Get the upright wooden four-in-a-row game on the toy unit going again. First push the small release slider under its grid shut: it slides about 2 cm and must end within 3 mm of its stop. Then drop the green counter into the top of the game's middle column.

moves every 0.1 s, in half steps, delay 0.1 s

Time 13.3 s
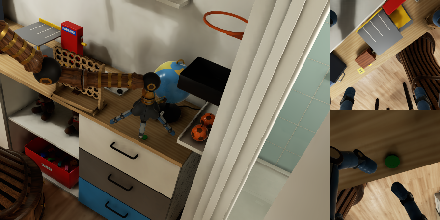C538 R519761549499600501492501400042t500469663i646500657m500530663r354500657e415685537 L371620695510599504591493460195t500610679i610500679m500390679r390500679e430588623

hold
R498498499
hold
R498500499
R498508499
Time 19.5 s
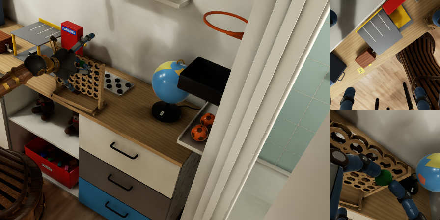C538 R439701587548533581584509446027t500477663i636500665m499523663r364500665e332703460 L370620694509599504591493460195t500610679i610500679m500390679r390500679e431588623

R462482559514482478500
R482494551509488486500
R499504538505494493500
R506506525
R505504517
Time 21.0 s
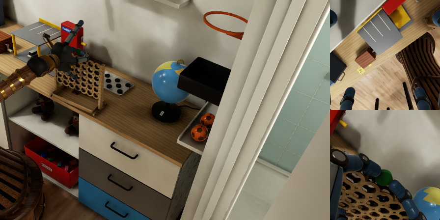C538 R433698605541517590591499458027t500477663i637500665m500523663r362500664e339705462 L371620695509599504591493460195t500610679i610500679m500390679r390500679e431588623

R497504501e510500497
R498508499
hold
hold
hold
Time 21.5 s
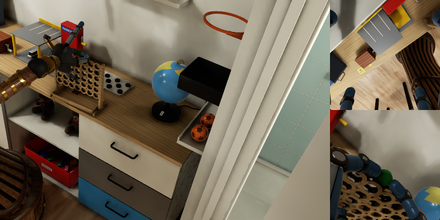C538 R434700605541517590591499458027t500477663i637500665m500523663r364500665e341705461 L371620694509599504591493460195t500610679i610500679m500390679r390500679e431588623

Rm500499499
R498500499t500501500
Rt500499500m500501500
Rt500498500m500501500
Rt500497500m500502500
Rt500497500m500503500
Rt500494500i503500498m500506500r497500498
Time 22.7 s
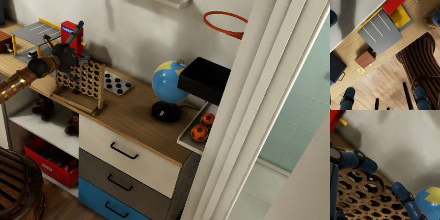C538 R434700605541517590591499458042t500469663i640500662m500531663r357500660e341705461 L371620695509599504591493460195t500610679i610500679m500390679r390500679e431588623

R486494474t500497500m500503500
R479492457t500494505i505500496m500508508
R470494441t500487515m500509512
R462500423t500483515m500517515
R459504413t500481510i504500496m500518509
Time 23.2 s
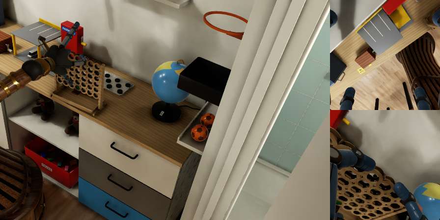C538 R429699596541517589591499458056t500463669i642500661m500538669r354500658e336700451 L371620695509599504591493460195t500610679i610500679m500390679r390500679e431588623

R465506430t500479505m500520505
R478504454t500482501m500518501
R490502480i504500496
Rt500496499
Rt500499499m500503500
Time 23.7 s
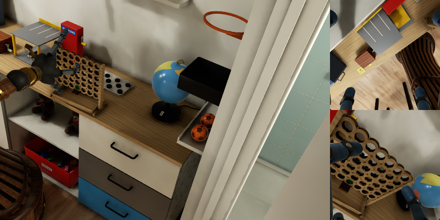C538 R422700580541517590591499458110t500434680i642500661m500563679r354500658e333687432 L371620694509599504591493460195t500610679i610500679m500390679r390500679e431588623

R497498501
hold
hold
hold
hold
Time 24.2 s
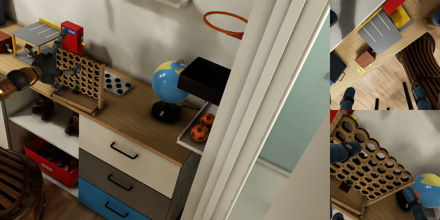C538 R422700580541517590591499458113t500433679i643500661m500566679r354500658e333687432 L371620694509599504591493460195t500610679i610500679m500390679r390500679e431588623

hold
hold
hold
hold
hold
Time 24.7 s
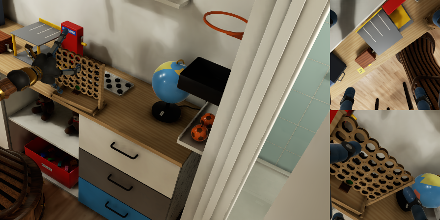C538 R422700580541517590591499458113t500433679i643500661m500566679r354500658e333687432 L371620694509599504591493460195t500610679i610500679m500390679r390500679e431588623

hold
hold
hold
hold
hold
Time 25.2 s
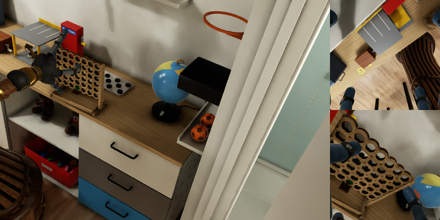C538 R422700580541517590591499458113t500433679i643500661m500566679r354500658e333687432 L371620694509599504591493460195t500610679i610500679m500390679r390500679e431588623

done
